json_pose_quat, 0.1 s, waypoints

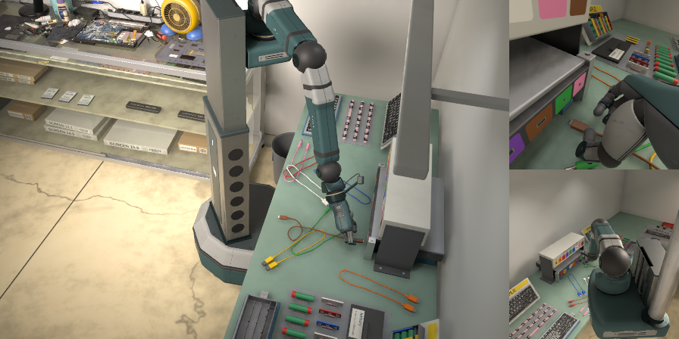R 134 -681 18, 41 -22 -88, -48 -88 0, 13, tips 17 27 106, 17 67 108, 7 44 74. Base. Camera -495 -1496 1255, 24 68 -69, 95 -33 0
{"arm": {"position": [0.134, -0.681, 0.018], "rotation": [0.058, 0.939, -0.242, 0.236], "gripper": 0.013, "thumb": [0.017, 0.027, 0.106], "index": [0.017, 0.067, 0.108], "middle": [0.007, 0.044, 0.074]}, "base": [0.000, 0.000, 0.000]}

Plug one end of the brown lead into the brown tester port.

{"arm": {"position": [0.142, -0.687, -0.002], "rotation": [0.057, 0.941, -0.235, 0.235], "gripper": 0.014, "index": [0.018, 0.068, 0.108], "middle": [0.007, 0.044, 0.073]}, "base": [0.000, 0.000, 0.001]}
